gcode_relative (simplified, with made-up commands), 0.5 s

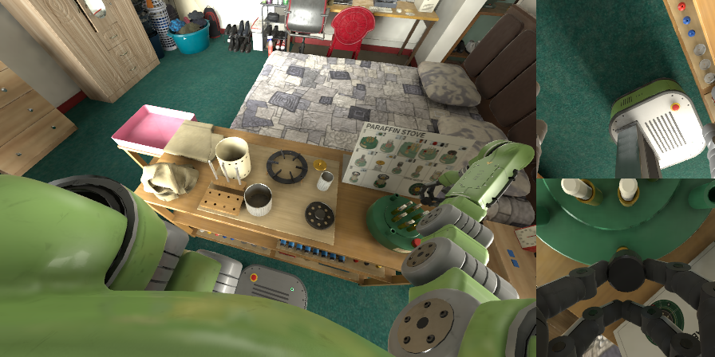R 561 -520 141, -6 6 -100, 71 70 0, 19, tips 18 -17 146, 18 19 146, -18 1 145, -18 -8 146. L 83 527 50, 0 0 -100, 87 -50 0, 126, tips 18 74 147, 18 -74 147, -18 -74 147, -18 74 147. Base. Camera 99 17 781, 51 14 -85, 26 -97 0

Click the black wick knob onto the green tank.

T1 G91 G1 X-1.7 Y-1.4 Z-23.3 A0.0 B0.0 C0.0 S4.2
